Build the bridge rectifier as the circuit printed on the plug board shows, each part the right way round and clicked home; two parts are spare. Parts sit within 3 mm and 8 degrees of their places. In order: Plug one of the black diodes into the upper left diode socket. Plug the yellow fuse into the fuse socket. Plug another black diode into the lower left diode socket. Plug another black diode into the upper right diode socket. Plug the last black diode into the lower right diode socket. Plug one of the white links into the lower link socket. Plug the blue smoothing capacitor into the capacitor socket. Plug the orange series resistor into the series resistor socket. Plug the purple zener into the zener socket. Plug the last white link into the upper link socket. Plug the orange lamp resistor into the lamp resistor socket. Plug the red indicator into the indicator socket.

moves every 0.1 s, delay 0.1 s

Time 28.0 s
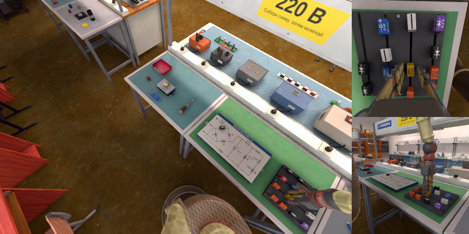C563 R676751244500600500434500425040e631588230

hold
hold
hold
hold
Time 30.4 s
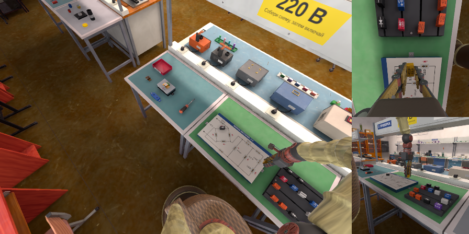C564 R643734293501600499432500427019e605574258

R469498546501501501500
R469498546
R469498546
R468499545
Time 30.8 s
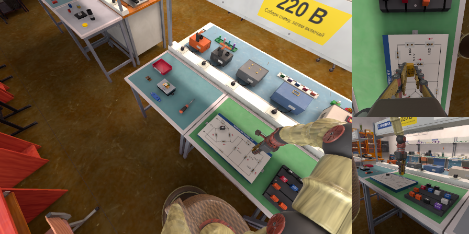C564 R630734312500600500431500428019e596576269

R469498545501501500500
R469499545
R469498546
R469499545
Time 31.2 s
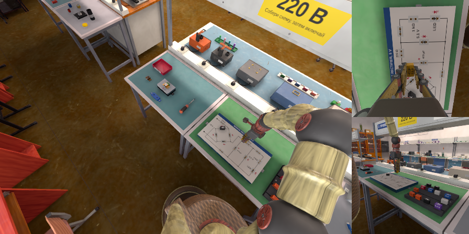C564 R616734331501600500430500428019e587579278

R469498545501501500500
R469498545
R469500544
R471503543
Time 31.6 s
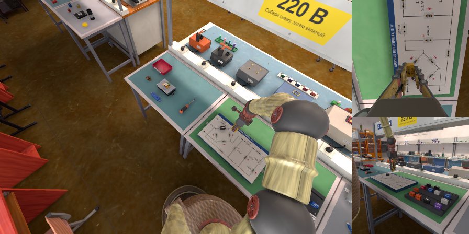C564 R603734350501600499430500429019e578585287

R475510536
R481515528501501501500
R488519515
R494518507
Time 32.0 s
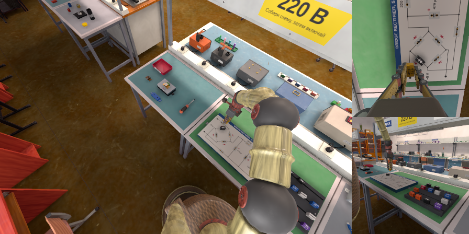C564 R593738366500600499429500429019e572594295

R498512501
R500505499
hold
R500499498
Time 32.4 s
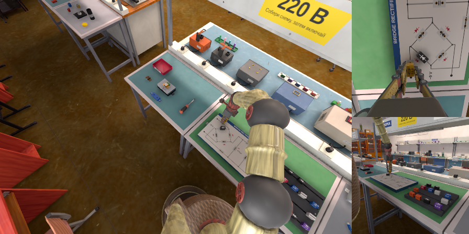C564 R591745368500600500429500429019e571599297

hold
hold
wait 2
R500497497
hold
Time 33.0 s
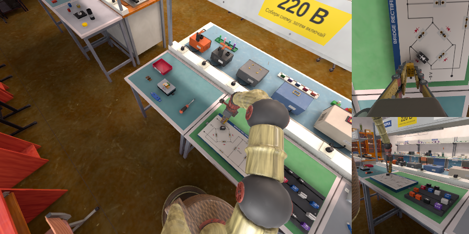C564 R591745368500600500429500429019e571600297

hold
R500498498
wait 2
R500500498
R500502498
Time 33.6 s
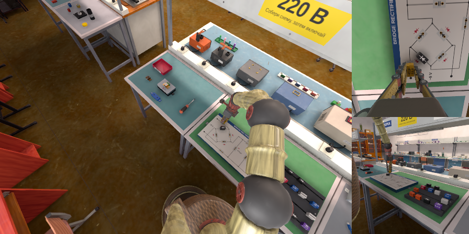C564 R591745368500600500429500429019e571599297

R500505498
R500506499
R500507498
R499509497
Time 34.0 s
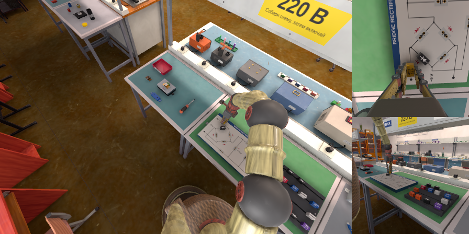C564 R591747368500600500429500429019e572601298

R499511497
R499513496
R499515496
R499516495
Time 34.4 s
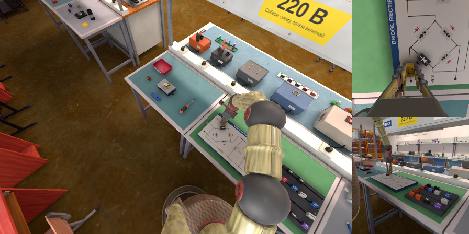C564 R592750369500600501429500429019e572604300

R499514495
Re500512508
hold
hold
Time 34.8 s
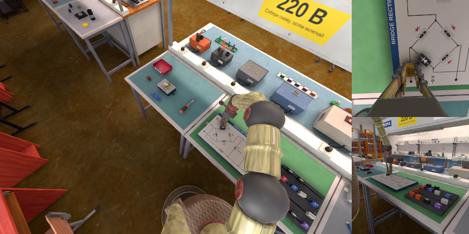C563 R592750370500600501429500429019e573605301

R499506496
R499499497
R499496498
R499495498
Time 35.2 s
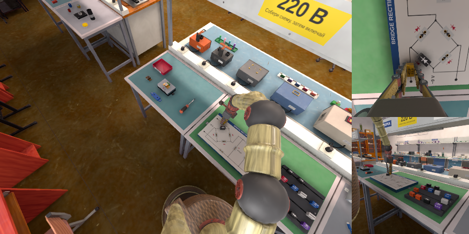C564 R591750368500600500429500429019e572604300

hold
R499494498
hold
hold
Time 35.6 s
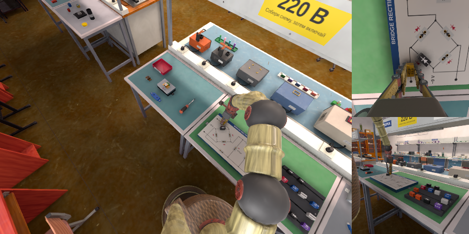C564 R591750367500600500429500429019e572603298

R500497498500500500513
R500499498
R499500498
hold
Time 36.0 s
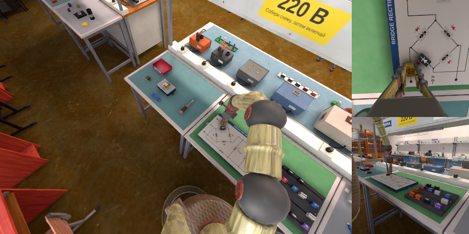C564 R591750368500600500429500429019e572603298

hold
hold
hold
hold
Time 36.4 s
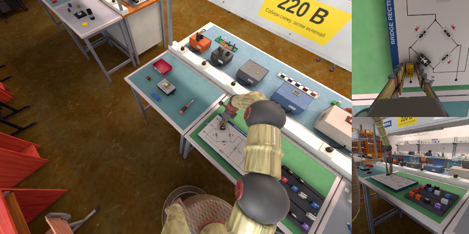C564 R591751368500600500429500429032e572603299

hold
R500492498
R501484498
R502473497
R505468494500500500508
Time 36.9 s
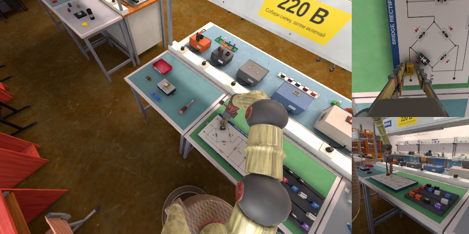C564 R591747367500600500429500429032e572601298

R513471487
R522479478
R531489470
R537494466
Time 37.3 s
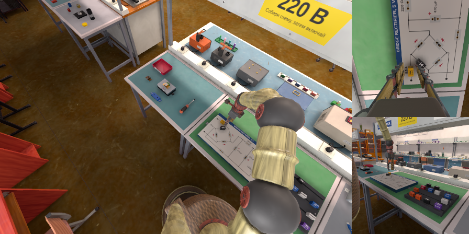C564 R598737361500600500429500429040e575592293

R539498463
R539498462
R539498461
R539497462
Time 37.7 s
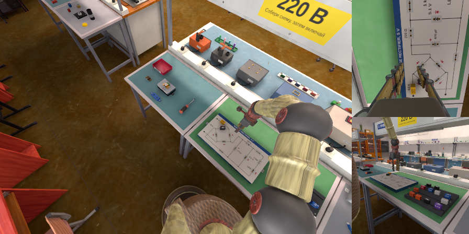C564 R614737347499600500429500429040e584587286

R539498462
R539499462
R539498462
R540497463
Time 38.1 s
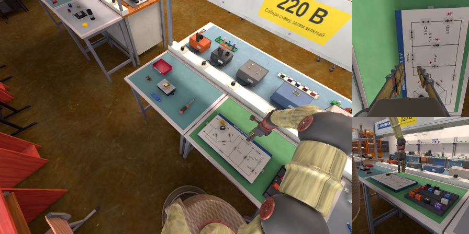C564 R631737332499600500429500429040e594585279

R539498462
R539499462
R539499462
R540498463
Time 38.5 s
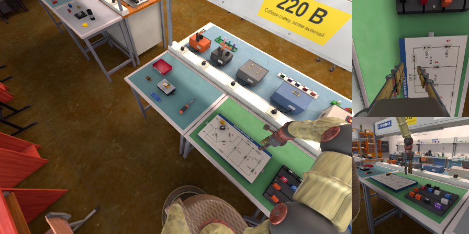C564 R648737317499600500429500429040e604584270

R540498463
R539498462
R539499462
R539498462
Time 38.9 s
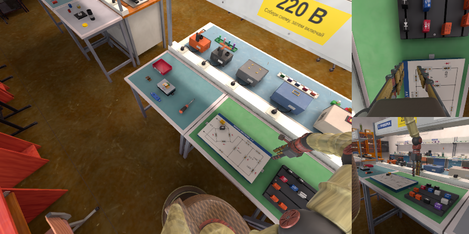C564 R665737302500600500429500429040e614585261

R539499463
R538501464
R534505467
R528509472
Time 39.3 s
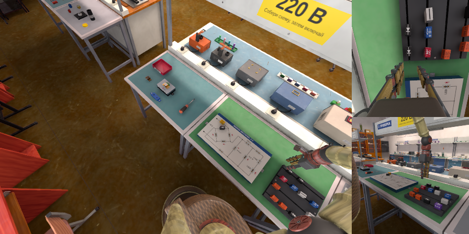C564 R681738288500600500429500429040e623587252

R519511481
R510511489
R504507496
R500503498
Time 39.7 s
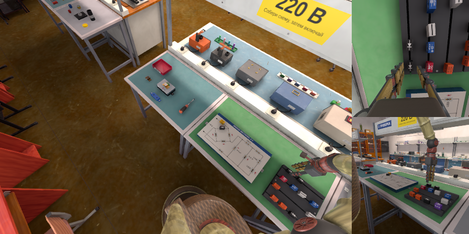C564 R688743281500600500429500429040e628593248

hold
hold
hold
hold
hold
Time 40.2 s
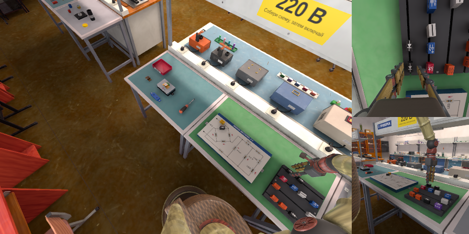C564 R688743281500600500429500429040e629594248

hold
R499499500
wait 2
R499498500
hold
R499499499
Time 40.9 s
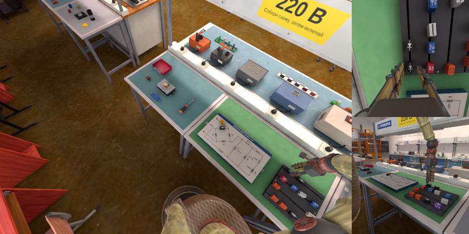C564 R688743281500600500429500429040e629594248

R499503499
R499508499
R499513500
R499515500500500500460
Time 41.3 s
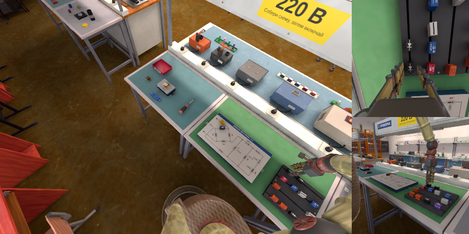C564 R688746281500600500429500429040e629595249

R499511499
R499506499
hold
hold
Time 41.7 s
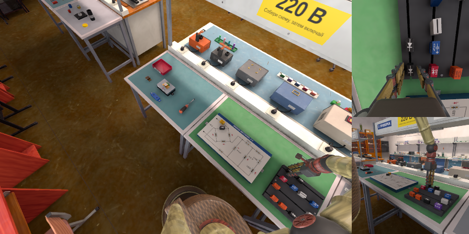C564 R688751281500600500429500429035e630599249

hold
hold
hold
R500493499
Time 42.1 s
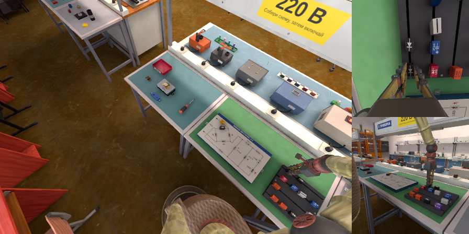C564 R688751281500600500429500429020e630600249

R500486499
R499474499
R497466500500498500500
R495464503501494500500
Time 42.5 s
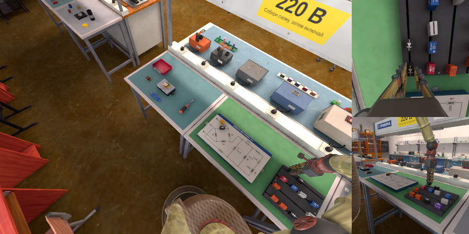C564 R688744281500600500429500429019e629596248

R488471506500489501500
R479482511500484501500
R472491516500481500500
R466496519500480500500
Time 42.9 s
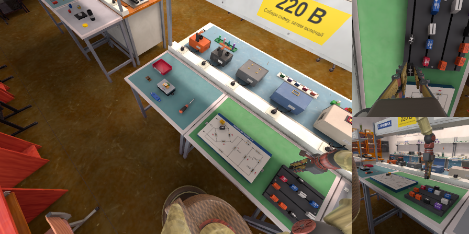C563 R682734285500600500443500418019e624586249

R465497520500480500500
R464498520500480501500
R463498519500480501500
R464498519501480500500
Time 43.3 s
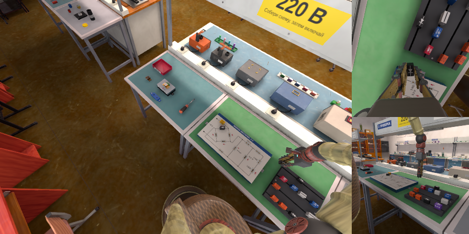C564 R668734293500600499469500405019e617582254

R464498519501480500500
R464499519500480501500
R464498519500480501500
R465498519500481501500
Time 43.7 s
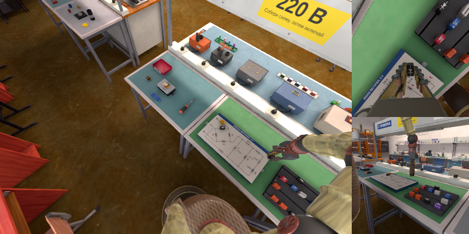C564 R653734301501600500498500400019e609579260

R464498519501481501500
R464498519501480501500
R464498519501480500500
R464498519500480500500
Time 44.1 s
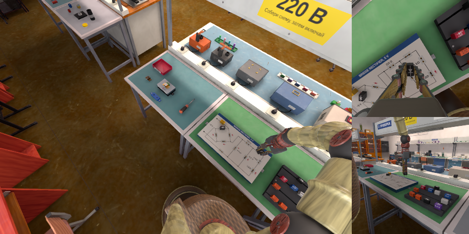C564 R638734309500600500527500404019e601577265

R465498520500480501500
R465498519500480501500
R465499519501480501500
R464498519501481501500
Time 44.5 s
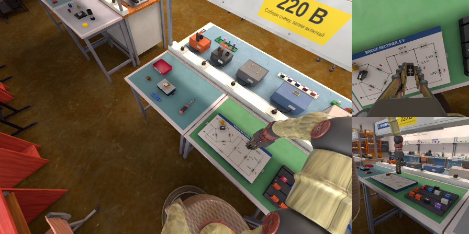C564 R623734318500600499553499415019e592576271

R464498519501481501500
R464498519500480500500
R464499519500480500500
R464499519500480501500
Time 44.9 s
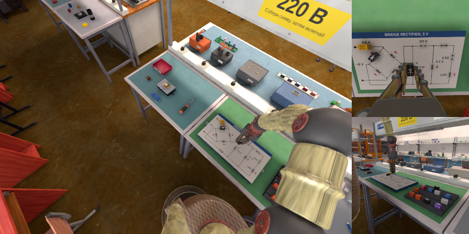C564 R608734326501600499575499434019e583576276

R465498519501480501500
R465498519501480501500
R465498519501480501500
R465500519500481500500
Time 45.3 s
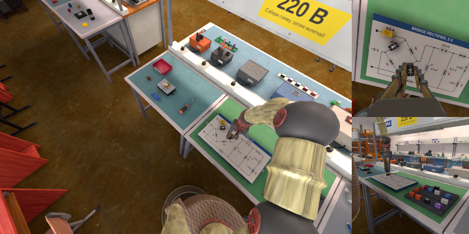C564 R593734335500600500591500458019e575576281

R467502519500481500500
R471509515501480501500
R478516511501481501500
R487519506501485501500
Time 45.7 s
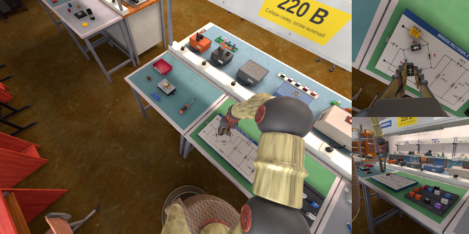C564 R580737342500600499599500486019e567579285

R494518502501489500500
R498512500501493500500
R499506498
Re503504510
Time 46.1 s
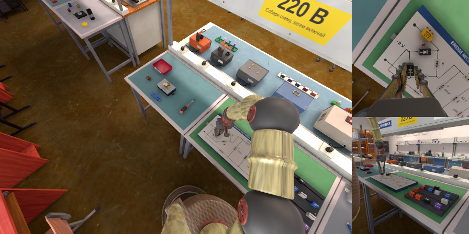C564 R578744343500600500600500500019e565585289

hold
hold
hold
hold
hold
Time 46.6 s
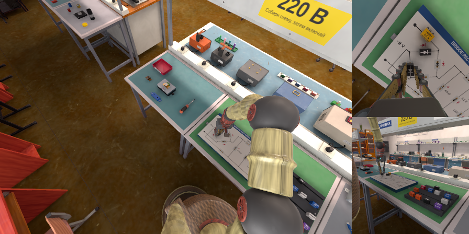C564 R578744343500600500600500500019e565585290

hold
R500498498
hold
R500498498
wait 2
R499501499
R498503499
R499505499
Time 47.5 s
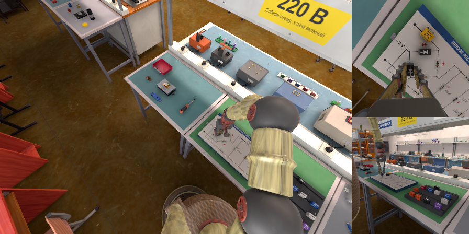C564 R578745343500600500600500500019e565585290

R500505499
R500507499
R499509498
R499511497
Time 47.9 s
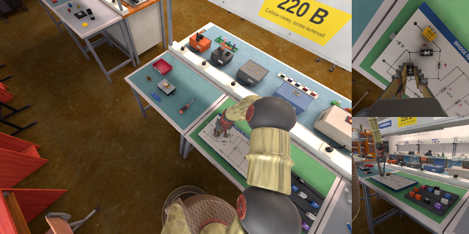C564 R578748344500600500600500500019e565588292

R499513497
R499514497
R499515496
R499512496
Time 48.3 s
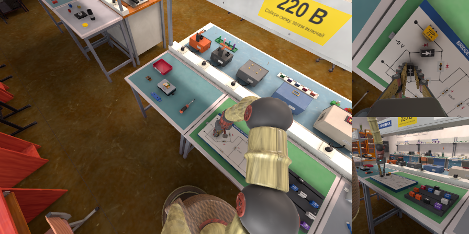C563 R578750345500600500600500500019e566590294

hold
hold
R499505497
R499499498
R499497498
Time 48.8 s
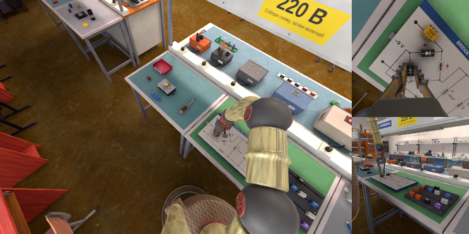C563 R578750345500600500600500500019e566590294

R499495498
hold
hold
R500497498500500500513
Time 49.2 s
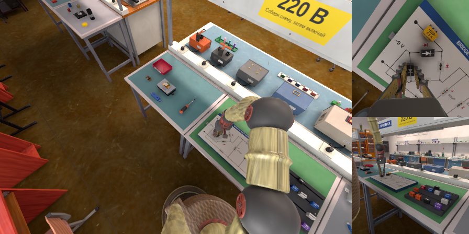C564 R577750343500600500600500500019e565589292

R500500498
hold
hold
hold
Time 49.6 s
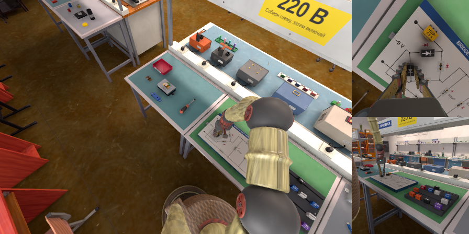C564 R578750344500600500600500500019e566590292

hold
hold
R499498499
hold
hold
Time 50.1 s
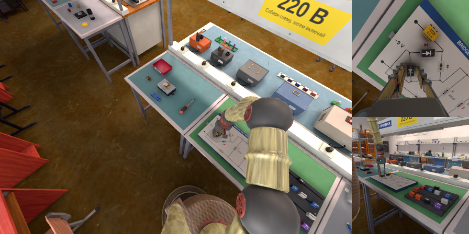C564 R577750343500600500600500500032e565590292

hold
R500492498
R500485498
R502475497500502500500
R504469493500506500508
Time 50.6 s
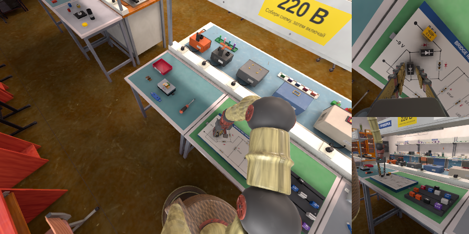C564 R577747343500600500600500500032e565588291

R510471486500511500500
R516479476500516500500
R524489467500520500500
R529495462500521500500
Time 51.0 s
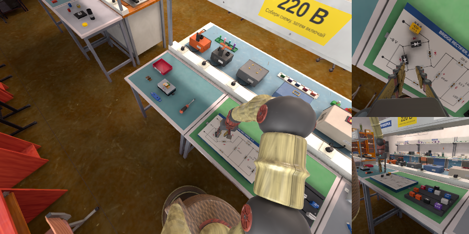C564 R583737337500600501598500482032e567578285

R531498459499521500500
R531498459499520500500
R530498458499520500500
R530498458500520500500
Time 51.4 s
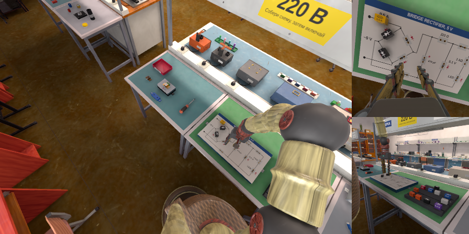C564 R596737320499600500588501453040e576574278

R530498459500520499500
R530499458499520499500
R530498458499521499500
R531498459500521500500
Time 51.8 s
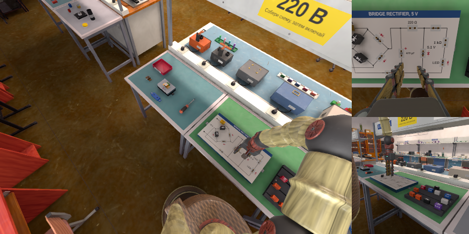C564 R609737304500600500571500429040e586572270

R530499458500520500500
R531498459499520499500
R531498459499520499500
R531498459499520499500
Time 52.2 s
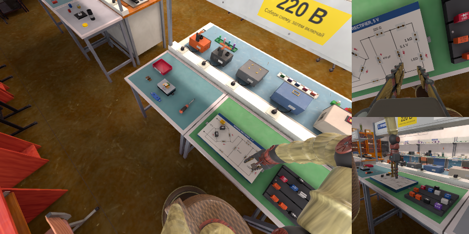C564 R622736287500600501547501412040e595570260

R530499459499520500500
R530499459499520500500
R531499459499521499500
R531498459499521499500
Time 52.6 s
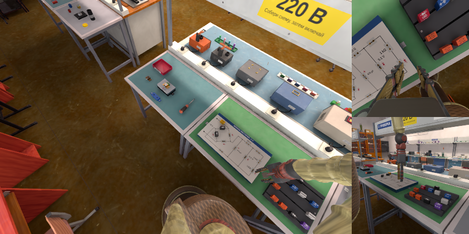C564 R635737271499600500519501402040e605570250

R531498459500520499500
R531498459500520499500
R531499459499520499500
R531499459499520500500
